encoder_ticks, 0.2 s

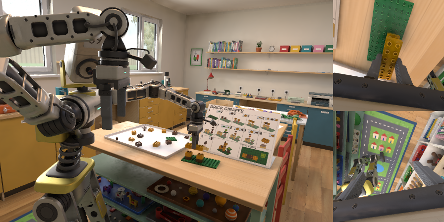R joints 18 134 4 107 139 -99 15, 279 -373 382, 0 0 -100, 0 -100 0, 110. L joints 100 39 -112 77 -79 77 14, 532 246 91, 0 0 -100, -37 -93 0, 31. Torso joints 452. Base. Camera 423 -883 514, -4 98 -21, 100 5 4
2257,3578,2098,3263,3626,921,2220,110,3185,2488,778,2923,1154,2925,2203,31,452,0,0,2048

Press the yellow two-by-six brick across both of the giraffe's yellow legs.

2257,3578,2097,3264,3626,921,2220,110,3182,2486,779,2923,1152,2921,2196,21,452,0,0,2048
